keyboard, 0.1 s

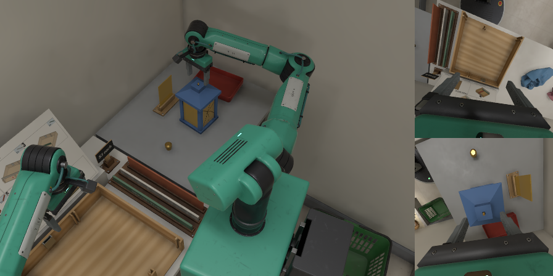R -31 1059 1110, 1 100 0, -76 0 65, 75. L -346 902 463, 0 100 0, -41 0 -91, 110. Base. Camera 1316, 0 79 61, 100 -1 0

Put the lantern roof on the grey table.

R> d1 f5
